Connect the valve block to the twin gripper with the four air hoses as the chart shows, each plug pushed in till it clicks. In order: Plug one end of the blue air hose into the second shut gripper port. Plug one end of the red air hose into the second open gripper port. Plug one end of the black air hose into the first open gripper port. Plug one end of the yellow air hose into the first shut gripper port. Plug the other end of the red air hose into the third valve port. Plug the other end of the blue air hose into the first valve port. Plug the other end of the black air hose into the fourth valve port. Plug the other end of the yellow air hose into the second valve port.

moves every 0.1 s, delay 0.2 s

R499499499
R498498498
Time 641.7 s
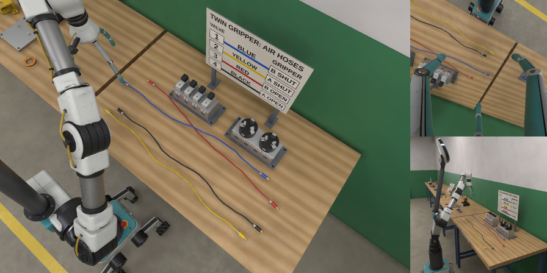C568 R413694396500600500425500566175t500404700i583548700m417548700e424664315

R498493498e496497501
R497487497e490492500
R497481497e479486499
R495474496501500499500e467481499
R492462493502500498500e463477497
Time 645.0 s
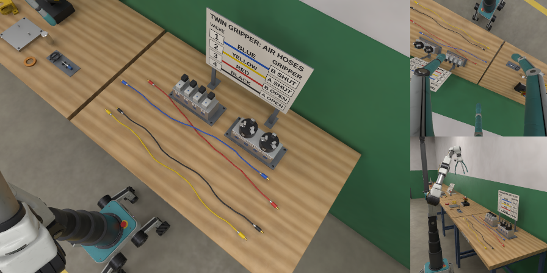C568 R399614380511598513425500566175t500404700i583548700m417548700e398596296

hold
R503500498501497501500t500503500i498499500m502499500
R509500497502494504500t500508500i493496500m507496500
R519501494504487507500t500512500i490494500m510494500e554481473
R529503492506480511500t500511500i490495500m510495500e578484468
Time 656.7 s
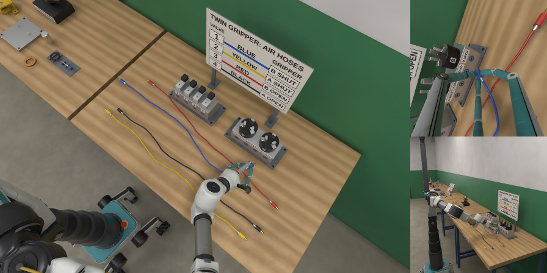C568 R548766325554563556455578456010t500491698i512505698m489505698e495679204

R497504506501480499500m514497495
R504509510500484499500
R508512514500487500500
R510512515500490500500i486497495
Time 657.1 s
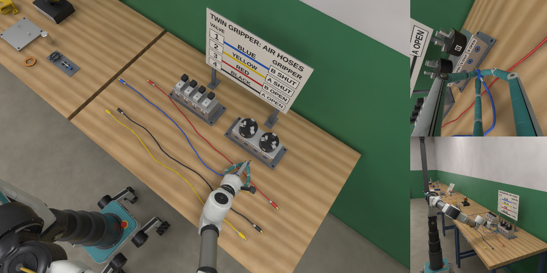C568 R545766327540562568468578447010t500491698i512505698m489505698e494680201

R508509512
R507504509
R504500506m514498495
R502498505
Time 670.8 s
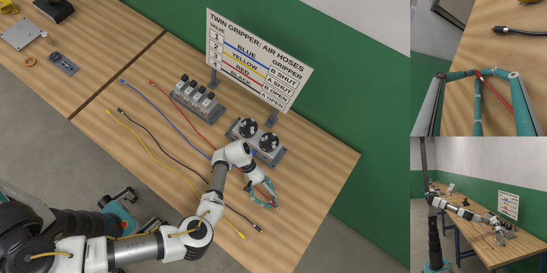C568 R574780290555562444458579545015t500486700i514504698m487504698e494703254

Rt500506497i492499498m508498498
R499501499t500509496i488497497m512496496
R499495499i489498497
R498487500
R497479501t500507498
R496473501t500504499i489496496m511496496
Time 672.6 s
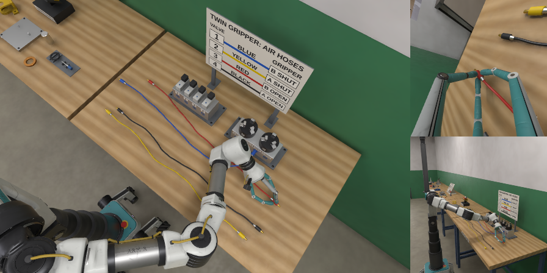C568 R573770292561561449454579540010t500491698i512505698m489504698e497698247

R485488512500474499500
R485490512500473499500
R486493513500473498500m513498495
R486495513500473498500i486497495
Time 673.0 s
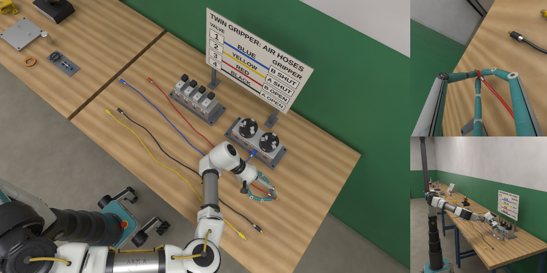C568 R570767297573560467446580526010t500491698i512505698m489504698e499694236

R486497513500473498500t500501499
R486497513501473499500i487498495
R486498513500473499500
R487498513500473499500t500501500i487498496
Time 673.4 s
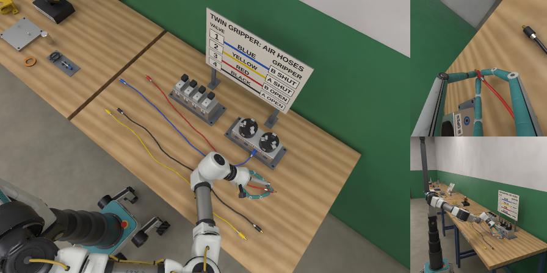C568 R567766303580559489442581510010t500491698i512505698m489505698e498692225

R488498514500473498500
R488498513501472498500
R488497513501472498500
R488497513501472499500i486497496m513498496e492489467
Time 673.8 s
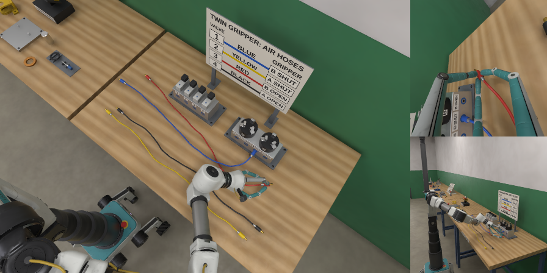C568 R564766308581557512443582493010t500491698i512505698m489505698e497690215

R489498513500473499500e492490470
R489498514500473499500e492491473
R489498514500473498500i486498495m514497495e492492475
R490498514501472498500
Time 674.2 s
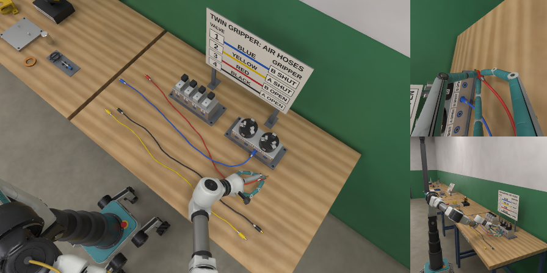C568 R560765314575556535448583478010t500491698i512505698m489505698e495688206

R491498513501473498500
R494499513500475499500m513498496
R498503514500479499500
R504508515500482499500
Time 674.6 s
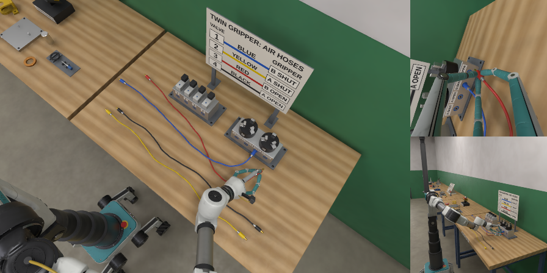C568 R557765320563555555458584465010t500491698i512505698m489505698e493686200

R508513515500486499500m514498495
R510514515500489500500
R509509513500493500500i487498496
R506505511
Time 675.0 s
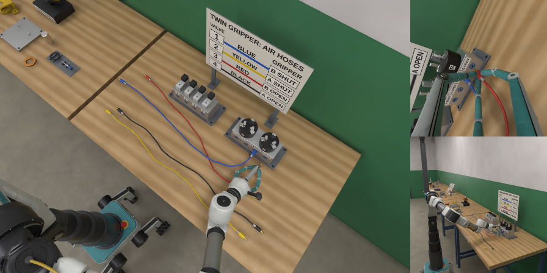C568 R558769325553554565465584458010t500491698i512505698m489505698e493688202

R504500507500498500500
R502498505
hold
hold
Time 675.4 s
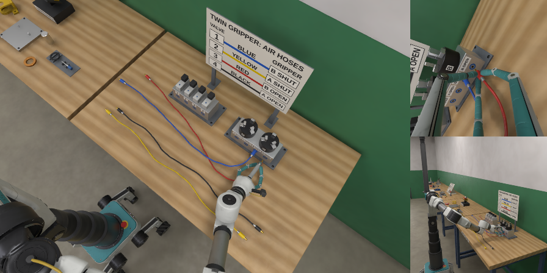C568 R560771328551555567467584457010t500491698i512505698m489505698e494689204

hold
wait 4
R501497503500499500500
R503496505499498500500
R505495507
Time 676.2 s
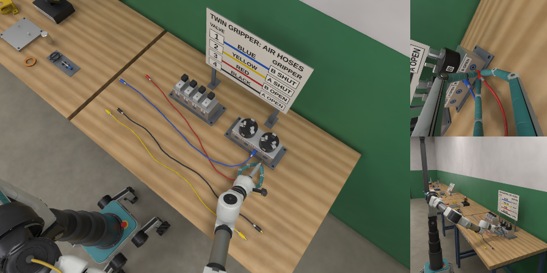C568 R561770328550555567467584457010t500491698i512505698m489505698e494689205

R505496508
R505497508
R504497509
R504496508
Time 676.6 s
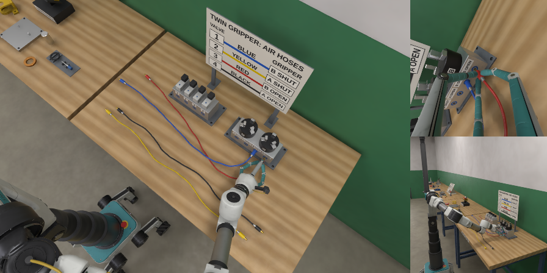C568 R562770330549555567467583456010t500491698i512505698m489505698e495689207

R503496507
R503496505
Rt500504498i491495497m510494496
hold
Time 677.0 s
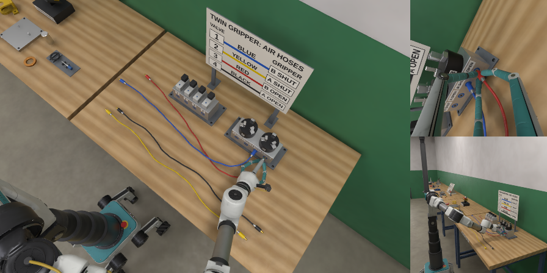C568 R564770332549555567467583455010t500492698i512507698m489506698e495689209

Ri490495497
Rt500501500
hold
Ri492497498m508497498
Ri497499499m503499499
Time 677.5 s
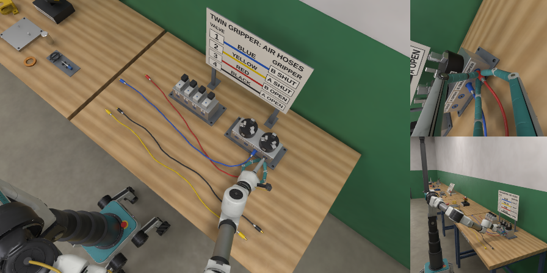C568 R564770332549555567467583455009t500493697i512506698m489505698e495689209

Rt500500499i501500500m500501500
Rt500498500i501501500m499501500
Rt500497500i502501500m499501500
Rt500497500i502501500m498501500
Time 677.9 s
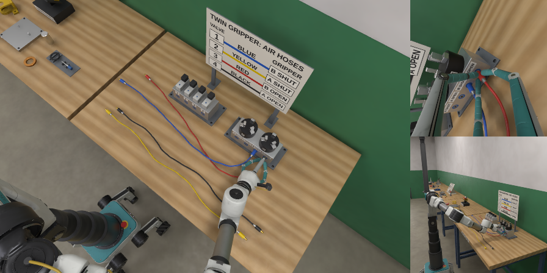C568 R564769333549555567467583455011t500493696i513506698m488506699e496689210

R498498500t500498500i502501500
Rt500495501m498501500
Rt500494502i501501501m498501501
R496499498t500494502m498502501
R494500495499500500500t500496502i500501501
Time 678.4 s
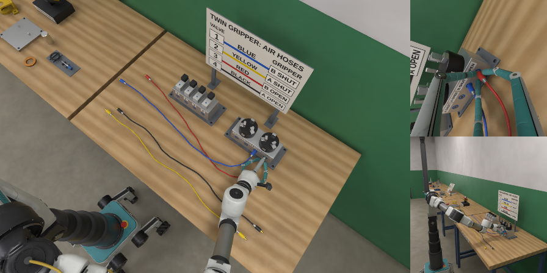C568 R564770333549555567467583455020t500486698i516508699m485508699e496689210

R491501492499501501500i500501500
R489502490499502501500
R491502490499502501500t500499500
R493501493
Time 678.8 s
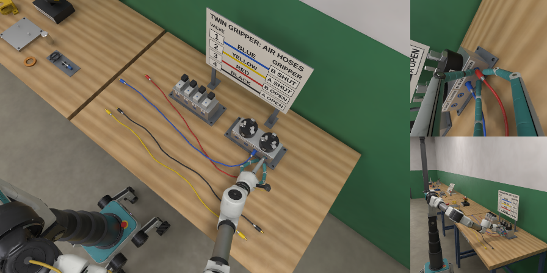C568 R562770331549556566467583455024t500482700i516509699m484509699e495688208

hold
hold
hold
Rt500503500i498499500m502499500
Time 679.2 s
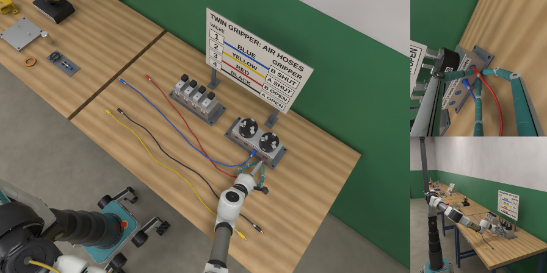C568 R561771329550557566466582455025t500481700i516509699m484509700e495688207

Rt500505500i496498500m504498500
Rt500505500m504498500
Rt500505500i496498500m504497500
R498498500t500505500i496498500m504497500
Rt500500499i496498500m504498500
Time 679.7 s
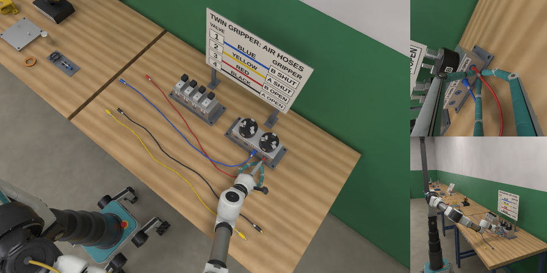C568 R561771329550557566466582455014t500486700i512507699m488507700e495688207

Rt500499499i496498500m505498500
Ri501500500m501500500
Rt500507498i494497497m506497497
Rt500512496i487493494m513493494
Rt500511497m512494495
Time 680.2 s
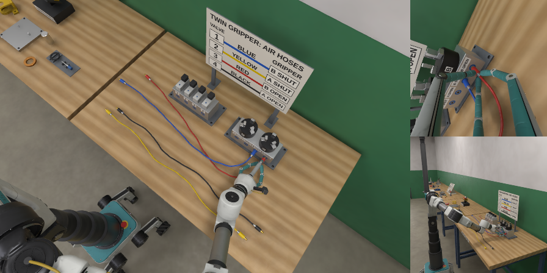C568 R561771329550557566466582455009t500487699i510505699m492504700e495688207

R500496502
R502494504
R504493508
R506493510m512493495
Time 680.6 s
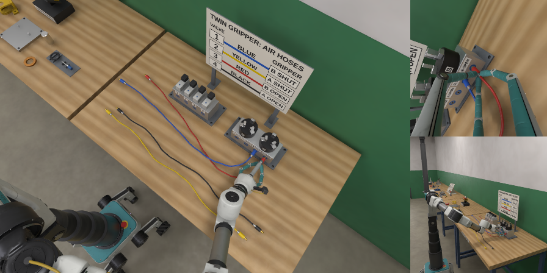C568 R561771329550557566465582455006t500491698i509506699m492505699e495688207

R508493513t500509497i486491494m514491494
R509493514t500509497i484489494m516490493
R509492513t500505498i485490494m514491494
R510492514t500499501i492494497m508494497
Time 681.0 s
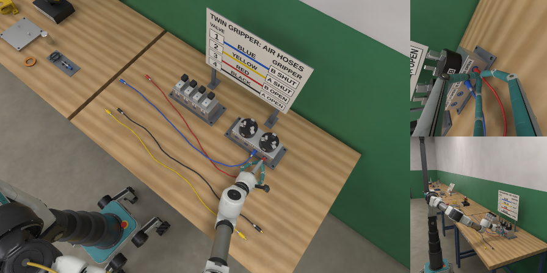C568 R562770331549557565465582455004t500496696i509507699m492506699e496687209

hold
hold
R504496508
R501498505
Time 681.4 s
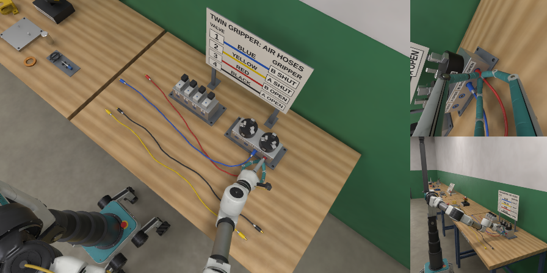C568 R564769332549558565465582454007t500495697i509510698m492509699e496686211

R499500501
R496502498
R496502497
R495501497t500502499i491495498m508495498
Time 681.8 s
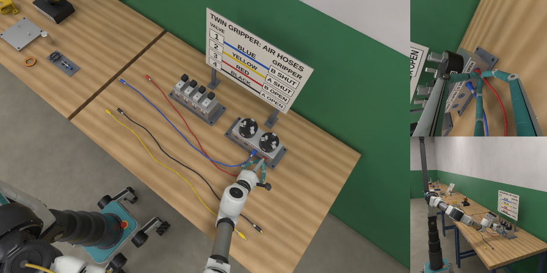C568 R563770332549557565465582454006t500494698i510507698m492506699e496687210

Rm507497498
hold
Rt500503499
hold
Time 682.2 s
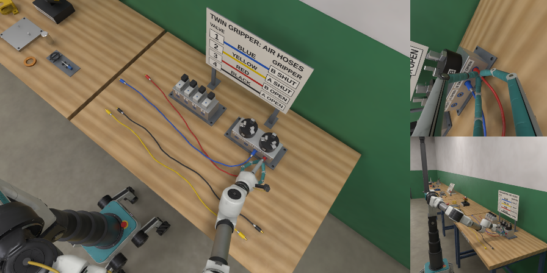C568 R562770331550557566465582455005t500493698i510504699m493504699e495687209

hold
Rt500502500i495499499m504499499
Rt500501500i500501500m500501500
Rt500499500i501501500m499501500
Rt500499500i501501500m498501500
Rt500498500i501501500m498502500
Rt500497500i502502500m498502500
Rt500493500i504504500m494504500
Rt500493500
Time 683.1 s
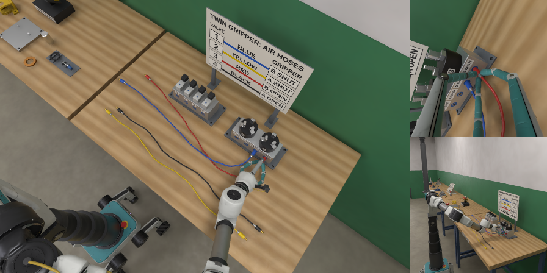C568 R562770331550557566465582455012t500489699i513506700m490505699e495688208

hold
Rt500499501
R497495498500501500500t500495501i504503500m495503501
R494490494500503500500
R489482487500508500500t500495500i504502500m496503500
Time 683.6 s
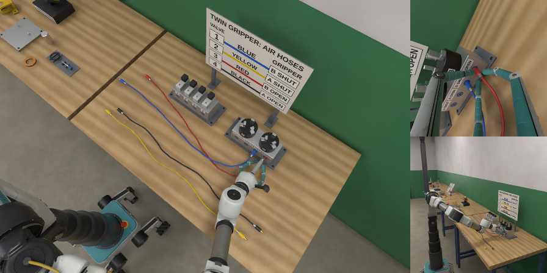C568 R562770331550557566465582455024t500482699i517509700m484508699e495687208

R482474478500515500500t500494500i505503500m495504500
R479475471500523501500
R481483466499529501500m497502500e498492492
R485493465499533501500e501496501
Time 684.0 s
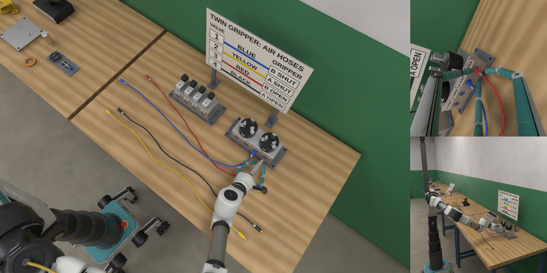C568 R560765326556557561461582459040t500473700i523513700m478513700e494684203

R488499465499535501500
R489501466500537501500
R490502465500537501500
R490502465499538501500
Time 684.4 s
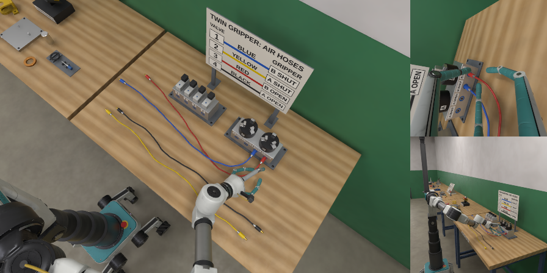C568 R557763314572558539448581474043t500472700i524514700m476514700e495683205

R491501465499538501500
R491501466499538501500
R492501466499537501500e507506531
R493502466499537501500e506506529
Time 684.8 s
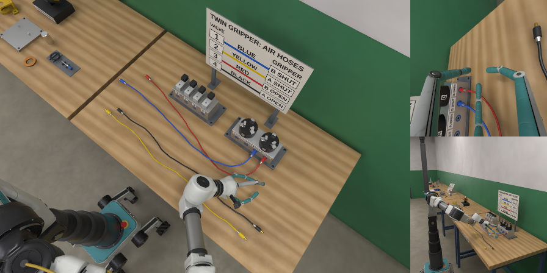C568 R555764301580559509441581496043t500472700i524514700m476514700e497686212

R494501467500537501500e506504530
R494502467500537501500e504507526
R495502466500536501500e503506523
R495504465499533501500
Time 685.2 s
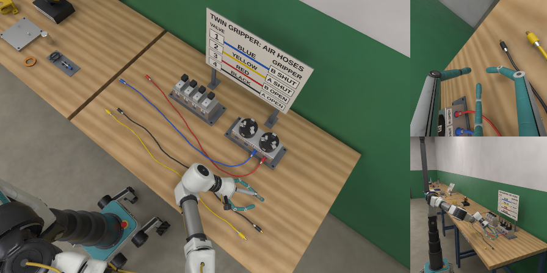C568 R553765288576561478443580519043t500472700i524514700m476514700e499687221

R495509463499529501500
R495512464499524501500
R495513469500518501500
R496509477500512501500
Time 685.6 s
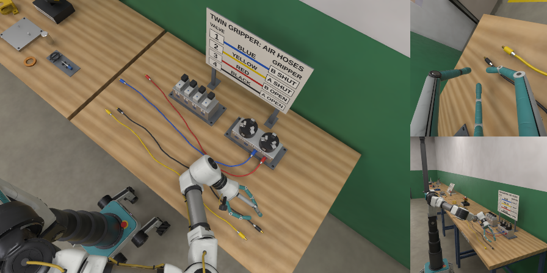C568 R551767276564561453451579537043t500472700i524514700m476514700e499689225

R497505486
R498502493
hold
hold
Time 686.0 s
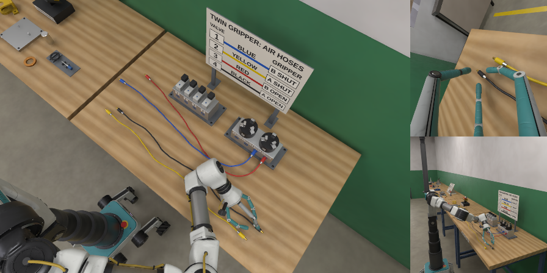C568 R550771268556562445456579543043t500472700i524514700m476514700e498690224

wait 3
R502502499500499499500t500505500i496497500m504497500
R506506498500497499500t500505499i494496499m506496499
R512512496500495500500t500502500i498499500m501499500
R516517495500493500500t500502500i498499500m502499500
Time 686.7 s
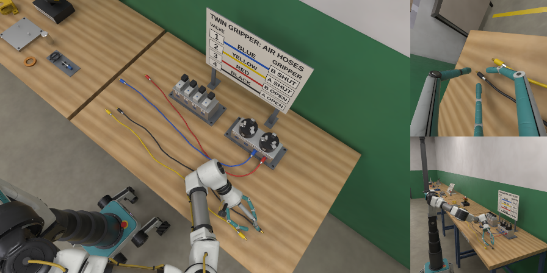C568 R551771268556562445456579543037t500475700i522512700m478513700e498691224

R514519494t500501500i500501500m500500501
R510520495t500503500i498499500m502499500
R505516497t500501500
R501512499t500505499i493496498m507496498
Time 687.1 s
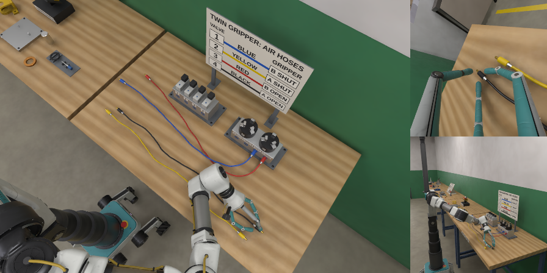C568 R555777266559562448454579541032t500478699i519511699m480511700e498692223

Rt500510497i488494496m512494496
R499505499500499500500t500510497i488496497m511496497
Rt500507498i491497498m508498498
Rt500494502i505507503m495506503
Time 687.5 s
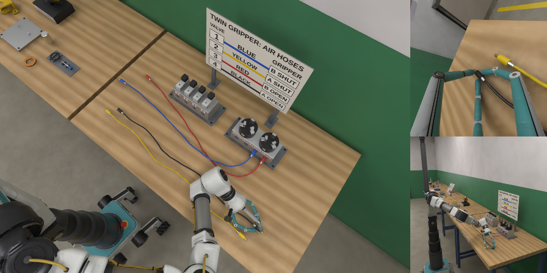C568 R557780266560561449454579540013t500486697i512504697m488504697e498694223

Rt500492503i506508504m494508504
Rt500496502i502506503m498506503
Rt500505499i495501500m504501500
Rt500511497i490498497m510498497
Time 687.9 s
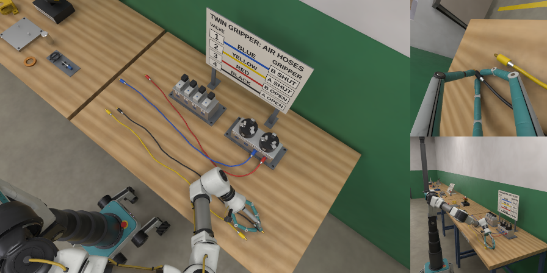C568 R557780266560561449454579540018t500481700i513504698m487504698e498694223

Ri490498497m510498497
Rt500507498i489498497m511498497
hold
R498500499
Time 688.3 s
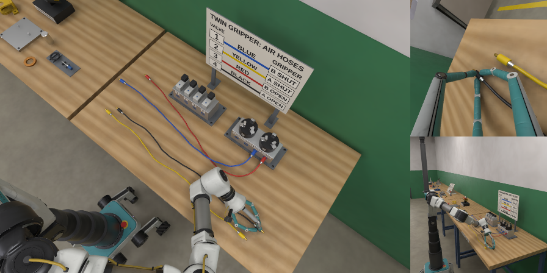C568 R557780266560561449453579540011t500488698i511503698m488503698e498694223

R498494500
R497487500m511498497
R496479501
R496473502t500503499i488496496m512495496
R496477502
R497483501
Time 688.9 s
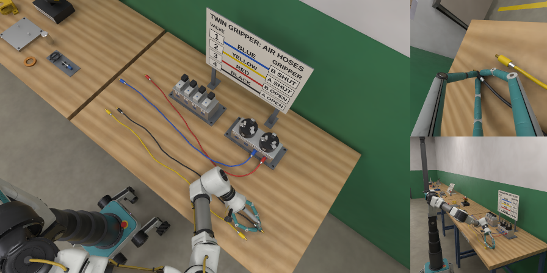C568 R556777266560562449453579540010t500490697i511504698m488504698e498692222

Rm512496496
R498495500
Rt500502500
hold
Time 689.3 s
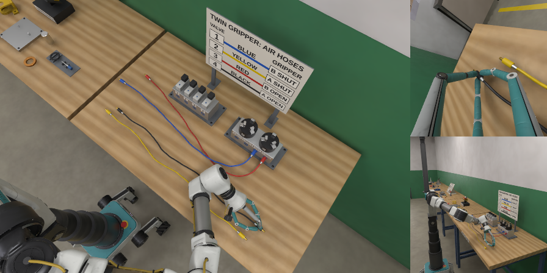C568 R556772267560562449453579540010t500490697i511504698m488504698e498691221

Ri488497496
Rt500503499m513497496
hold
R497497503500498500500
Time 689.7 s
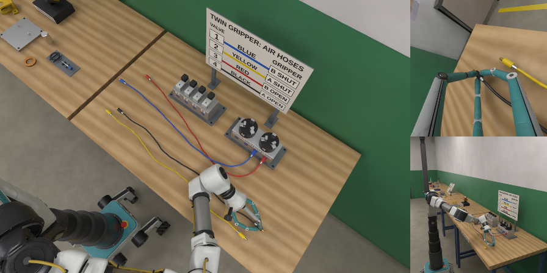C568 R556772267560562449453579540010t500490698i511504698m488504698e498691221

R496495507500495500500t500502499e501496500
R493491515500490499500m513496495
R490488521500484499500
R487486528500479499500
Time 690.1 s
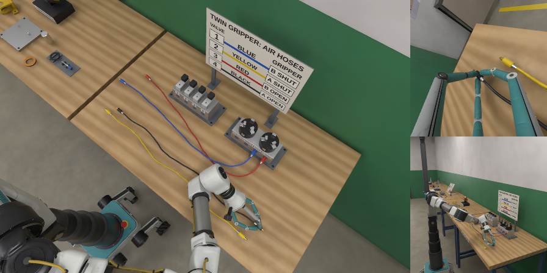C568 R556772268562562451452579539010t500490698i511504698m488504698e498690221

R486485531500477500500i487498496
R485487534500475500500
R485489536500475500500t500502500
R485492537500474499500
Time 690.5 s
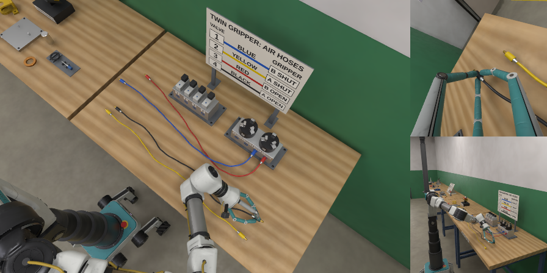C568 R553768277571561465446579528010t500490697i511504698m488504698e498688218

R486495537500474499500
R486496537500474499500
R486497537500474499500
R486498537501474499500e498496490
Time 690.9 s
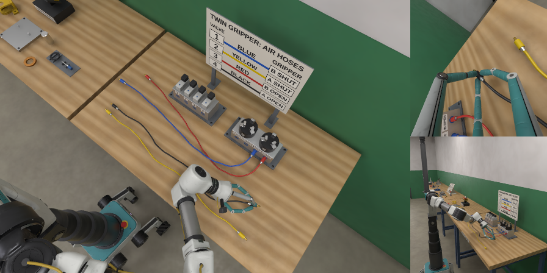C568 R549766290578561485441580512010t500490698i511504698m488504698e497688216

R486498537501474500500e498496490
R487497537501474500500i486498495e498495490
R487498536500474500500e498495490
R488497537500474499500i487498495
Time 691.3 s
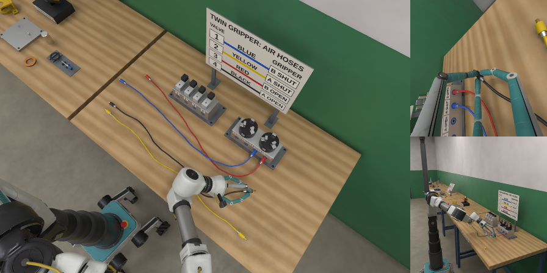C568 R546766303579560507440580496010t500490698i511504698m488504698e497687214

R488497537500474499500m513497496
R488498537500474499500i487498496
R488498537500474500500
R489498537501474500500
